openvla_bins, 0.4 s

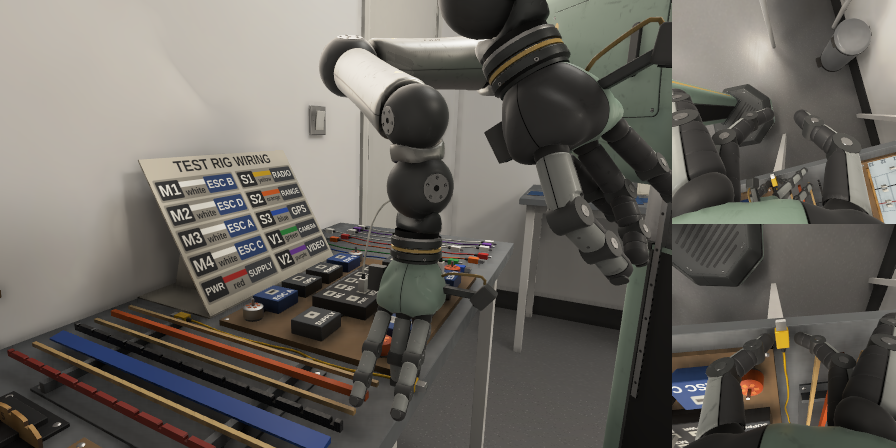R 90 187 541, -4 99 14, -46 10 -88, 24, tips 0 -22 145, 23 101 130, 0 20 146, -23 103 129. L 212 20 320, 38 91 -15, -76 22 -62, 23, tips 0 21 145, 23 -101 131, 0 -19 146, -23 -101 131. Base. Camera 317, 0 -98 -21

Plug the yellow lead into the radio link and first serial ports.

128 128 128 128 128 128 0 128 144 125 128 128 128 128 113 123 128 128 128 128 128 128 128 128 128 47 128 128 128 128 128 128 128 128 128 128 128 128 128 128 128
